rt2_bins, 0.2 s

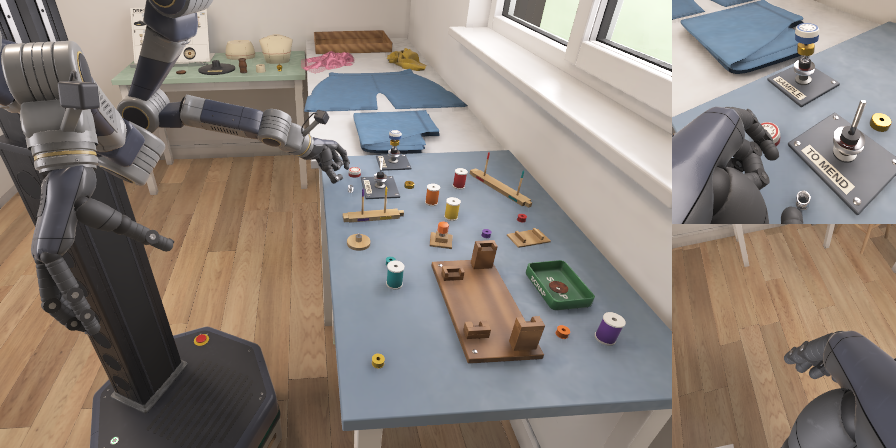R 346 -275 255, 52 20 -83, -15 -94 -32, 96, tips 15 -12 123, 21 106 124, 4 106 125, -13 107 122, -28 104 102. L 332 411 43, 58 6 -81, 10 -99 0, 28, tips 16 -17 107, 16 -77 107, 6 -43 74, -10 -40 65, -21 -39 59. Base. Camera 713 -522 591, -33 75 -57, 92 40 -1

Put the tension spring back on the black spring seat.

0 128 128 128 128 128 128 0 128 128 128 128 128 128 128 128 128 128 128 128 128 128 128 124 125 124 128 128 128 181 128 128 128 128 128 128 128 128 128 128 128 128 128 128 129 128 128 128
